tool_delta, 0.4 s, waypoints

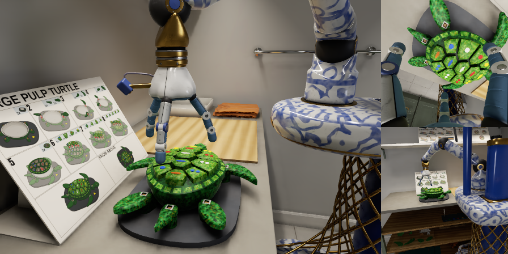R -35 181 497, 0 100 1, 24 -1 97, 142, tips 0 -82 147, 70 41 146, -71 41 147. Base. Camera 1149, 0 29 96, 100 1 0

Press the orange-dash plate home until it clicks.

R511526482499500500500t500500500i500500500m500500500 B500500500
